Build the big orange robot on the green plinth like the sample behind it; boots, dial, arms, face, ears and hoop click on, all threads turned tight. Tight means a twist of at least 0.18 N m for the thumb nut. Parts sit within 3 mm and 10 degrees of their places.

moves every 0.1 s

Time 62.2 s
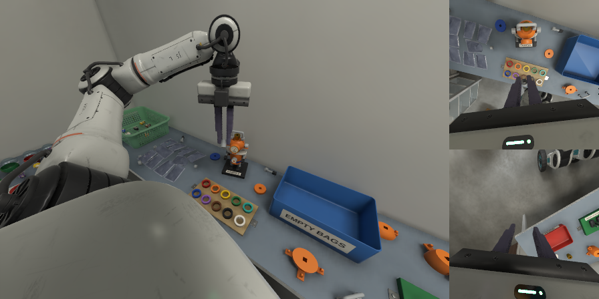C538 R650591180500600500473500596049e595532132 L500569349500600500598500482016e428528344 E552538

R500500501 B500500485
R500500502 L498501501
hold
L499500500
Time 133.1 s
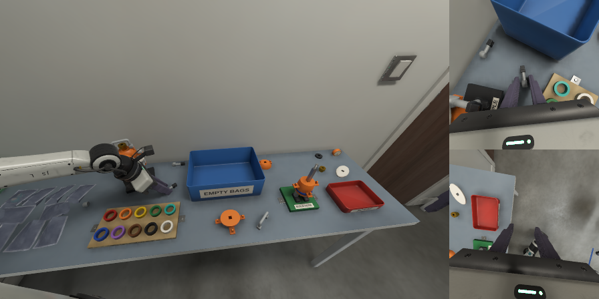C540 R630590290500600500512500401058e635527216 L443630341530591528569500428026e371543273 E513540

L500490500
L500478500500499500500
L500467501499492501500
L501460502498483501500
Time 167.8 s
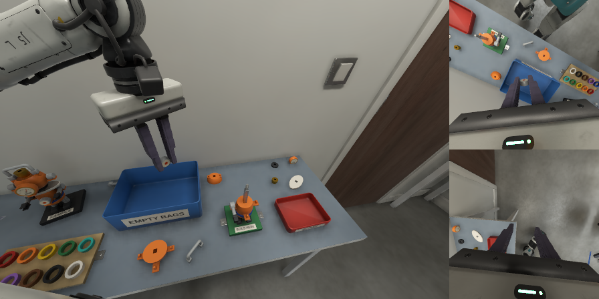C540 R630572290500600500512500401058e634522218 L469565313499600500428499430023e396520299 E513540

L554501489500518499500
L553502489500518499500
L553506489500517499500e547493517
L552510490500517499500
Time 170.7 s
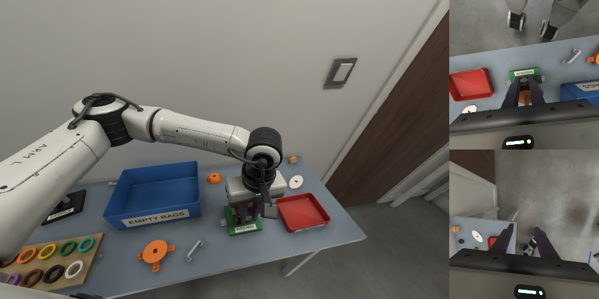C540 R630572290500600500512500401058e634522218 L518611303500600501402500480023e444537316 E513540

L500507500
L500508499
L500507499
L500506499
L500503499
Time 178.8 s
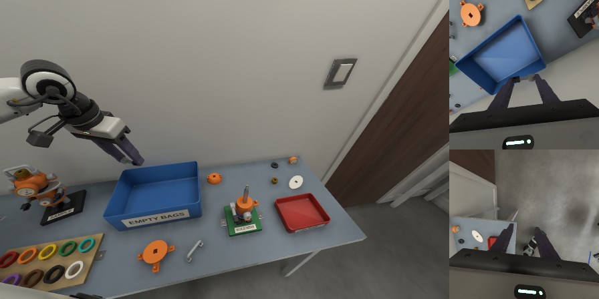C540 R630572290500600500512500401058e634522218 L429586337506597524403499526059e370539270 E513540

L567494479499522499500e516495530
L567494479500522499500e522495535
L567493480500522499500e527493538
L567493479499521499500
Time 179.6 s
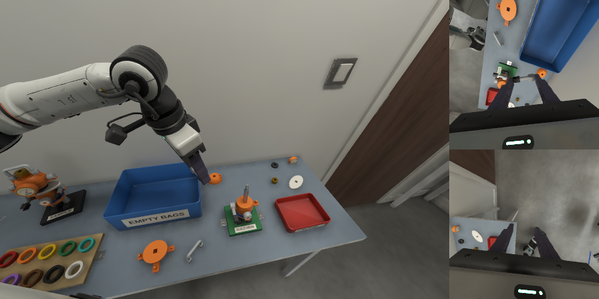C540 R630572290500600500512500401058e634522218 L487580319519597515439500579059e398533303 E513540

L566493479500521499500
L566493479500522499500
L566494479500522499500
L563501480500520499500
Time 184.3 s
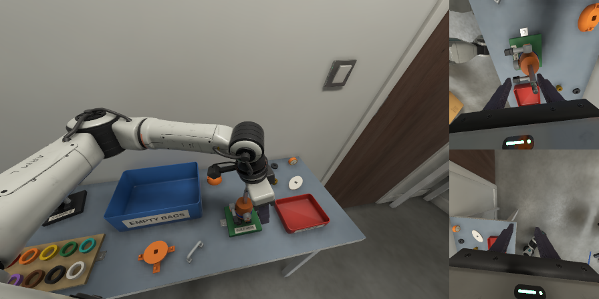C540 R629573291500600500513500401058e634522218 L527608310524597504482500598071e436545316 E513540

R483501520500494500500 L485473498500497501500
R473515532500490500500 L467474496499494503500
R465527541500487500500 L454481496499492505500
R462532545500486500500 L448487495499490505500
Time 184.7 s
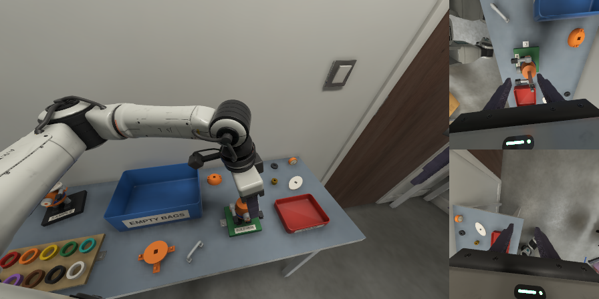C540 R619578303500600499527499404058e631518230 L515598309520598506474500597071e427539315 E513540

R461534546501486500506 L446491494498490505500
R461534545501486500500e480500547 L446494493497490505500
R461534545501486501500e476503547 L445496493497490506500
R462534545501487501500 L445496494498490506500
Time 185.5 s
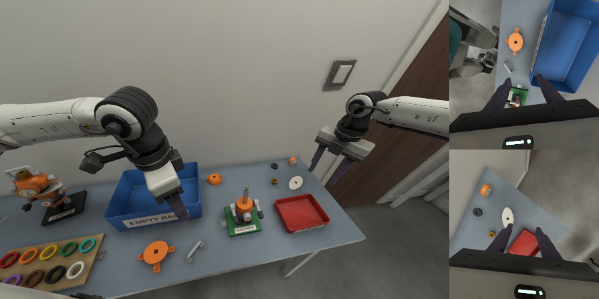C540 R586609342500600499563499422064e606527271 L468593303505600504446500584071e390536297 E513540

R473537533501490500500 L452497493497491505500e465499466
R482532522501493500500 L461498495497492504500
R492521512 L475498497498495503500
R498510505502499500500 L489499498
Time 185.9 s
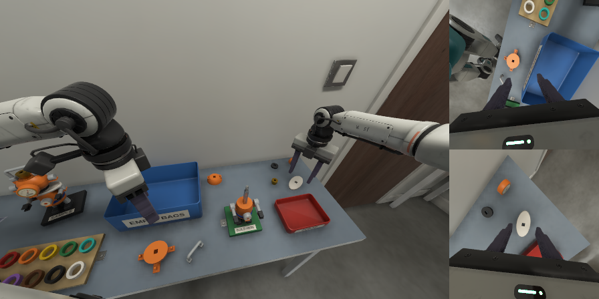C540 R577622352500600499571499429064e593537281 L451592300500600500437500578071e378536284 E513540

hold
hold
hold
hold
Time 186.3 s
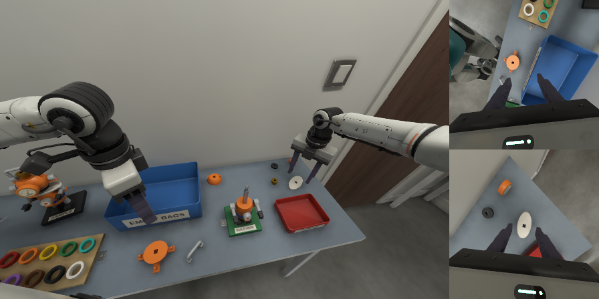C540 R577623352500600500571500430064e594537281 L450591300500600500437500578071e378536284 E513540

R499511499
R499522498
R499524499
R500519500
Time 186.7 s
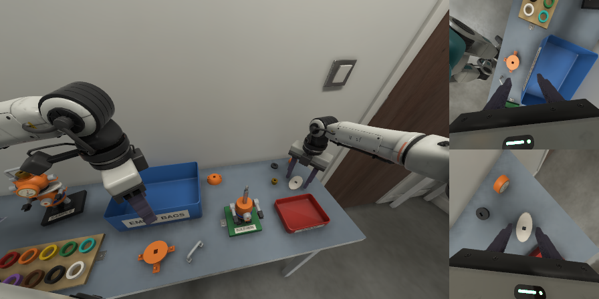C540 R576631352500600500571500430064e593541281 L450591300500600500437500578071e378536284 E513540

R500511500500500500500
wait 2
R500500500500500500469
R500500500
hold
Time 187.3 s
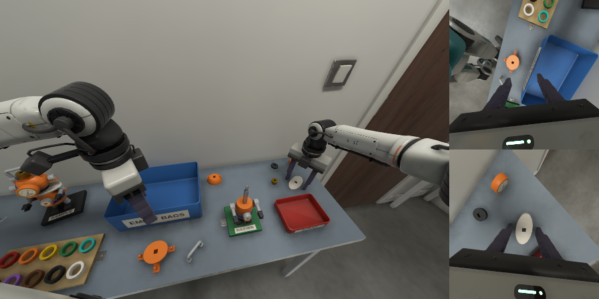C540 R577633352500600500571500430064e592543282 L450591300500600500437500578071e378536284 E513540

hold
hold
hold
hold
hold
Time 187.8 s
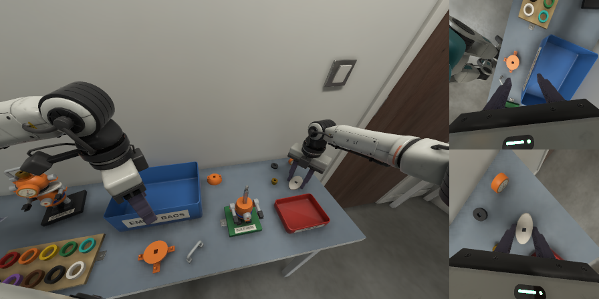C540 R577633352500600500571500430045e592543282 L450591300500600500437500578071e378536284 E513540

R500488500
R497474499500501500500
R488459495500503500500
R478451489500505500500
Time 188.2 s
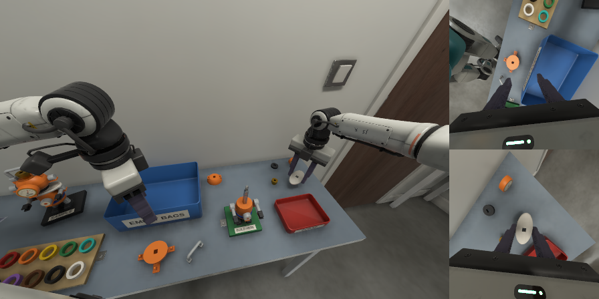C540 R573620350500600501569500427045e594536280 L450591300500600500437500578071e378536284 E513540

R467450484499508500500
R459454480499511500500
R452458478499512500500e492468497
R449462477499513501500e487469499
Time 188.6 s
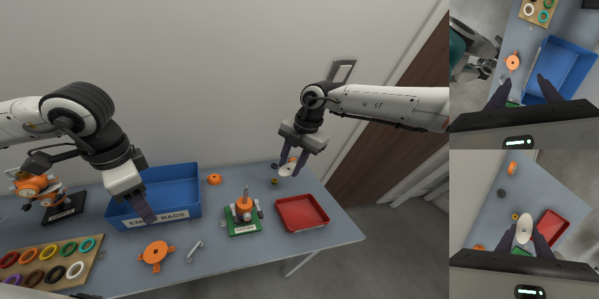C540 R554600341500600501556500417045e594522278 L450592300500600500437500578071e378536284 E513540

R447466476499514501500
R446468475500514500500
R446469475500514500500
R445470475499514501500
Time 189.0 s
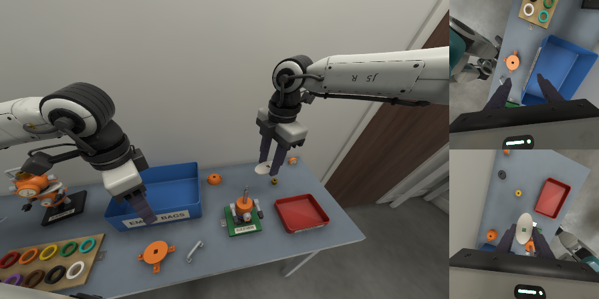C540 R531586331500600501537501407045e586510278 L450592300500600500437500578071e378536284 E513540

R446474475499514501500
R449479477500513501500
R460492482500510500500
R473503487499507500500
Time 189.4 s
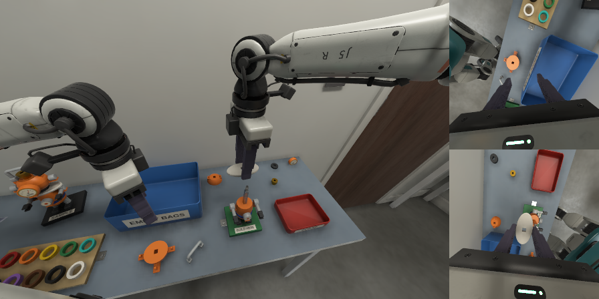C540 R512580321501600500521500402045e574503279 L450592300500600500437500578071e378536284 E513540

R486505494499504501500
hold
hold
hold
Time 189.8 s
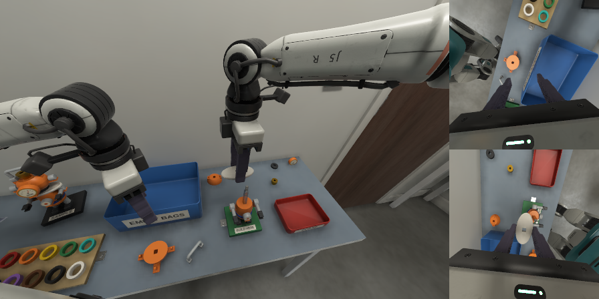C540 R509580320500600500519500402045e572504279 L450592300500600500437500578071e378536284 E513540

R509502489
R516503479
R516503481
R511504487
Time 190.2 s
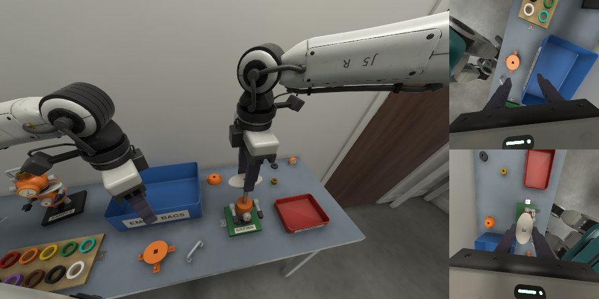C540 R515582314499600500519500402045e578502277 L450592300500600500437500578071e378536284 E513540

R505508494500500499500
R501511499
R500512500
R500513500
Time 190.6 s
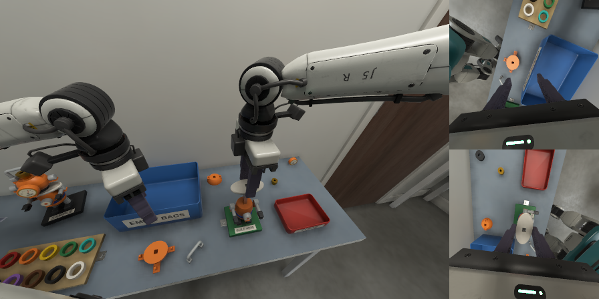C540 R516586313500600500519500402045e580503277 L450592300500600500437500578071e378536284 E513540

R500514500
R500516500
R500521500
R500526500
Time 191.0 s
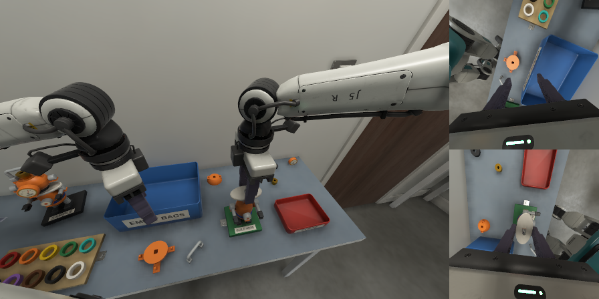C540 R516595313500600500519500402045e579506279 L450592300500600500437500578071e378536284 E513540

R500527500
R500525500
R500519500
R500512500
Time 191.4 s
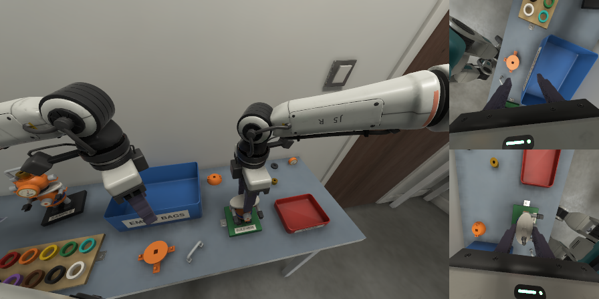C540 R516604313500600500519500402045e579511281 L450592300500600500437500578071e378536284 E513540

hold
R500501500
hold
hold
R500500500500500500512
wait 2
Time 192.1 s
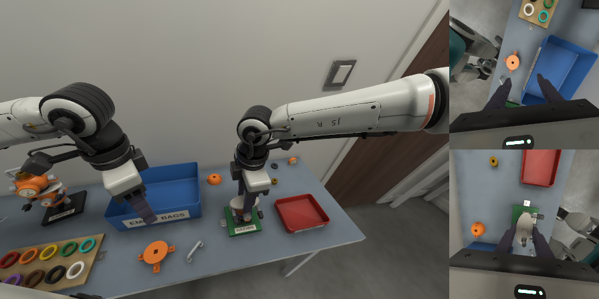C540 R516605313500600500519500402045e578511281 L450592300500600500437500578071e378536284 E513540

hold
hold
hold
R500493500
R501480500
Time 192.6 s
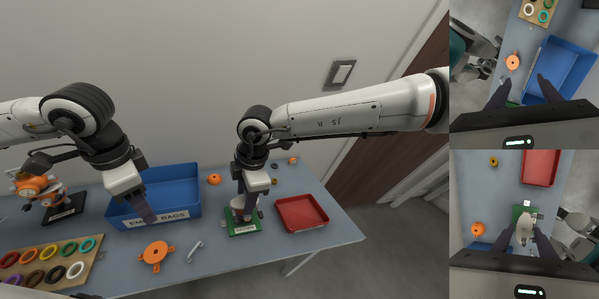C540 R515604313500600500519500402057e579511281 L450592300500600500437500578071e378536284 E513540

R505466506500496499500
R511455515501489497500
R519461526502481495500
R527479536502474494500
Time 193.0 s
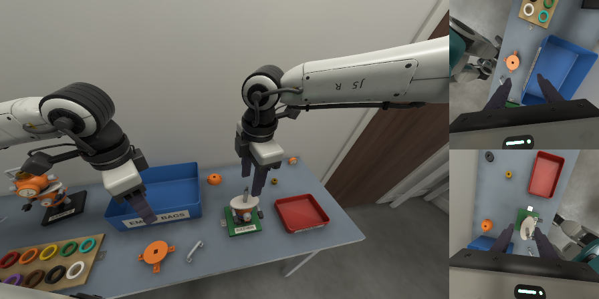C540 R520588319504600503534501406057e580505278 L450592300500600500437500578071e378536284 E513540

R532499543503469493500
R533512545505468493500
R532519546506468493495
R532524546507468494500
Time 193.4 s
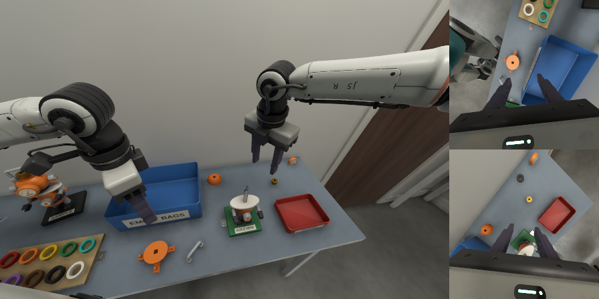C540 R534591338511599512573500432057e582512280 L450592300500600500437500578071e378536284 E513540

R531527546507468495500e510518503
R530527546508468496500
R530528547509468497500
R529530546509468498500
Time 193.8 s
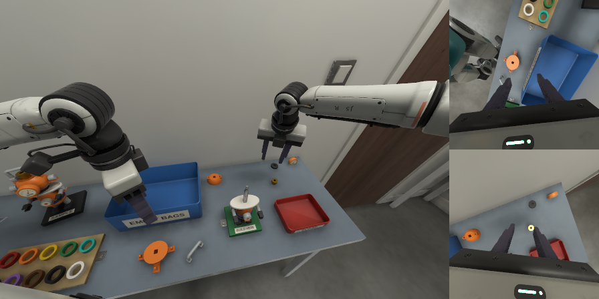C540 R547602358507596526596500473052e587521282 L450592300500600500437500578071e378536284 E513540

R528532545509469499500
R525534543509470500500
R520534535508475500500
R513530523506484500500
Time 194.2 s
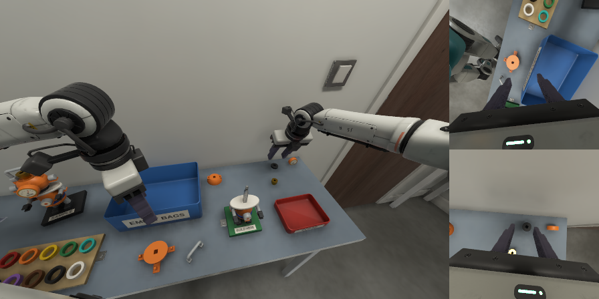C540 R558616375494593537599500515052e590537282 L450592300500600500437500578071e378536284 E513540

R506520513504491501500
R501509505
hold
R500500500
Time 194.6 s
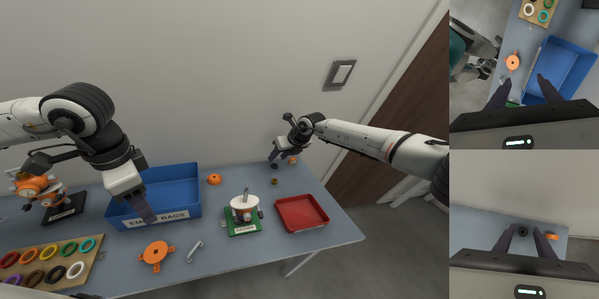C540 R560622378490591539597500523052e590542283 L450592300500600500437500578071e378536284 E513540

hold
R500504500500502500500
R500509500500505500500
R499515500500506500500
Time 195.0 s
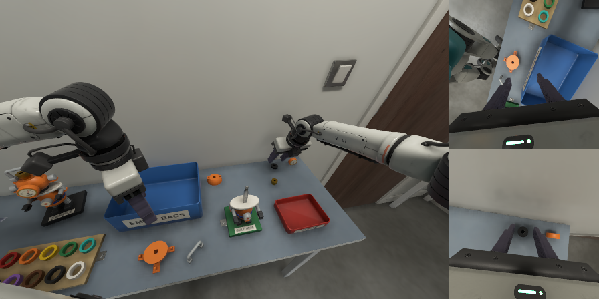C540 R560624378492591540598500519052e589542283 L450592300500600500437500578071e378536284 E513540

R499518500500504500500
R500518499500502500500
R501515499
R500509500
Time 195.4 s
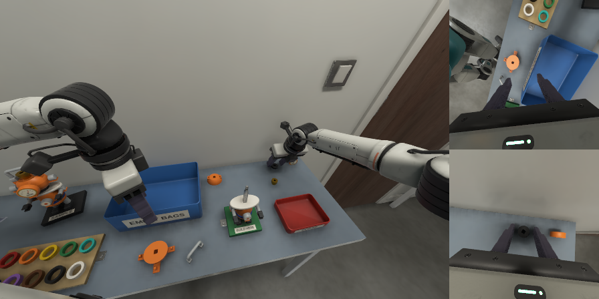C540 R560631378493591540599500516052e588546283 L450592300500600500437500578071e378536284 E513540

hold
R500501500
R500500500500500500469
hold
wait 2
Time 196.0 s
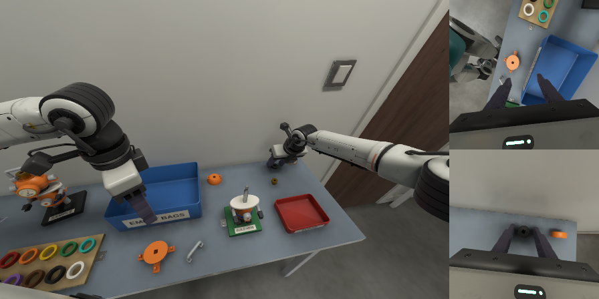C540 R560632378493591540599500516049e587547283 L450592300500600500437500578071e378536284 E513540

hold
hold
hold
hold
R497490497
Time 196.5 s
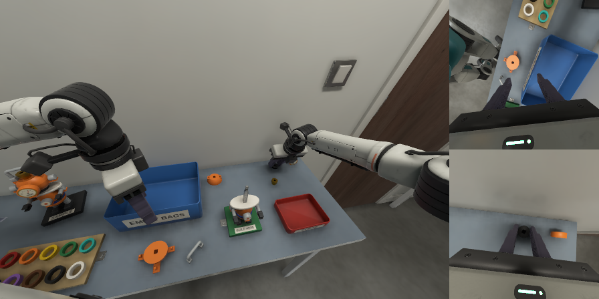C540 R560631378493591540599500516033e587547283 L450592300500600500437500578071e378536284 E513540

R493480492500499500500
R485473482500496500500
R477471472500494500500
R472470467499493500500e516469490
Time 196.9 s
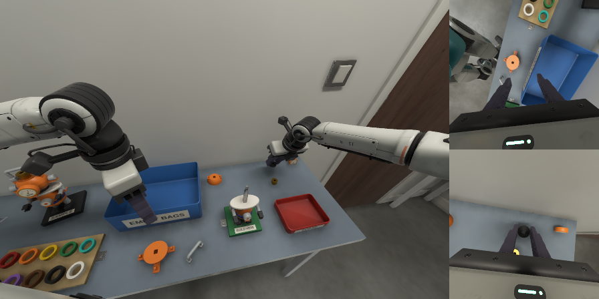C540 R552619369491591540598500522033e594537281 L450592300500600500437500578071e378536284 E513540

R471471465499493500500
R470472465499493500500
R470472465499493500500
R470472465499493500500
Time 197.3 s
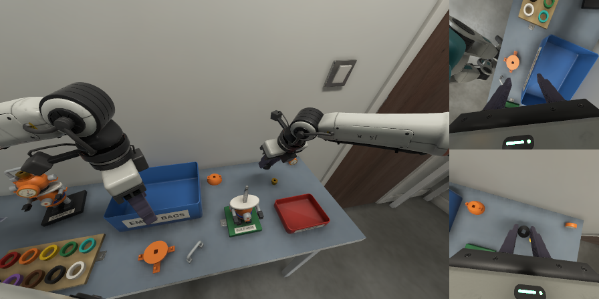C540 R539607354487591539595499532033e598526277 L450592300500600500437500578071e378536284 E513540

R470472464499493500500
R470472465499493501500
R470472465499492501500
R469472465499492500500e496478495
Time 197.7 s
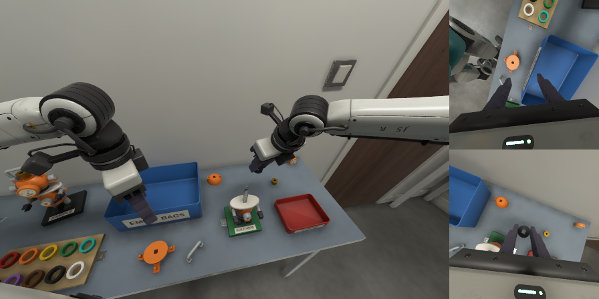C540 R526595338483591537591500543033e600518274 L450592300500600500437500578071e378536284 E513540

R469472465499493500500
R470472465499493500500
R472474466500493500500
R476478472500494500500
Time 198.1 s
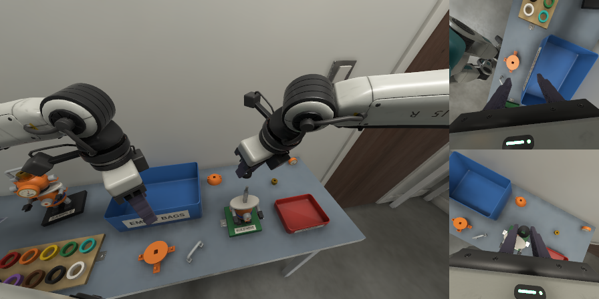C540 R514583324479591536586499552033e597509272 L450592300500600500437500578071e378536284 E513540

R482483479499496500500
R490491489499498500500
hold
hold
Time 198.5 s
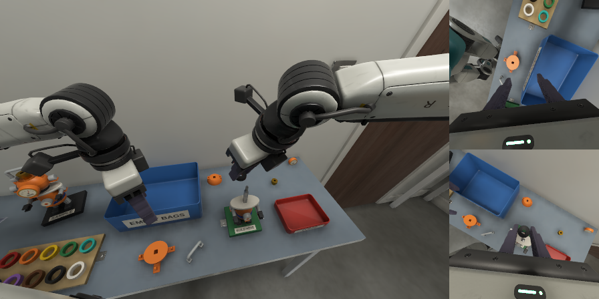C540 R510580319479592534584500554033e595506272 L450592300500600500437500578071e378536284 E513540

hold
hold
R506501493
R512503486
R512504487
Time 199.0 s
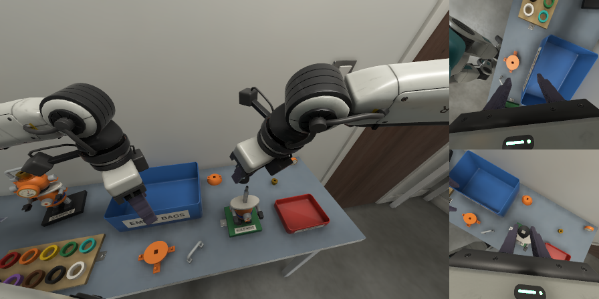C540 R513580317478591534584500554033e598506270 L450592300500600500437500578071e378536284 E513540

R507505491
R503508496e502500498
R501512499e500502501
R500514500e499504503
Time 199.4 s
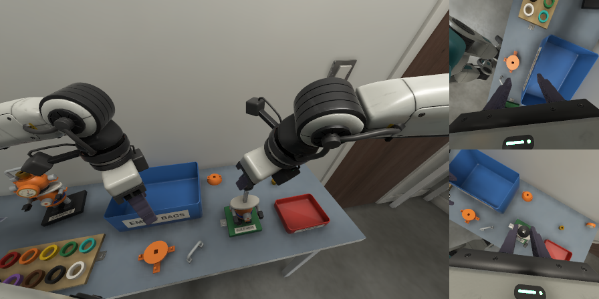C540 R515584314478591534584500554033e599506269 L450592300500600500437500578071e378536284 E513540

R500515500
R500519500
R500523499
R500527500
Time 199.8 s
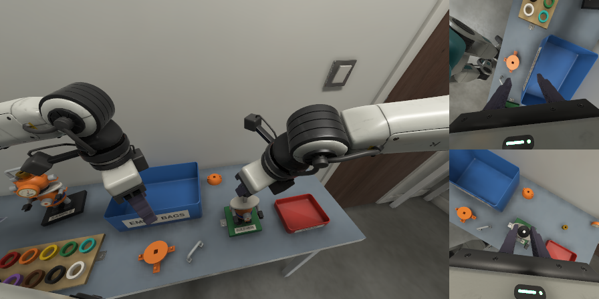C540 R515592314479592534584500554033e599510271 L450592300500600500437500578071e378536284 E513540

R500528500
R500523500
R500515500
R500507500
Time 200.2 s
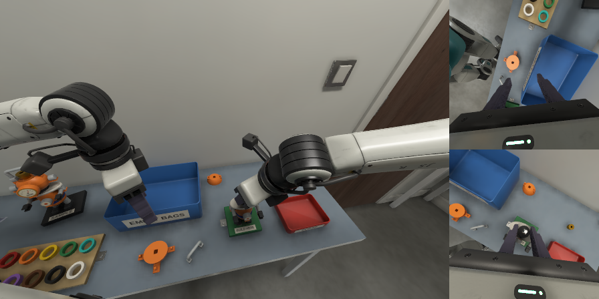C540 R515602314478591534584500554033e598515274 L450592300500600500437500578071e378536284 E513540

hold
hold
R500501500499500500512
hold
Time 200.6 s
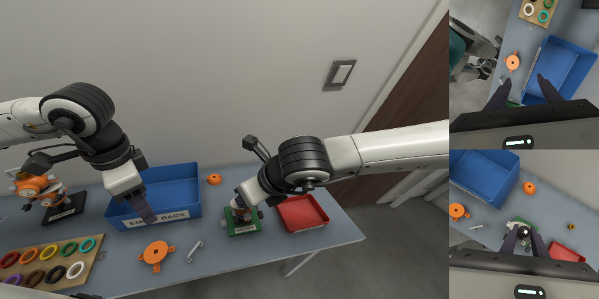C540 R515602314478592534584500554033e598515274 L450592300500600500437500578071e378536284 E513540

hold
R500500500
R500491500e500492497 L500499498499498501500
R501477500501500500500e502484492 L500496494497496503500
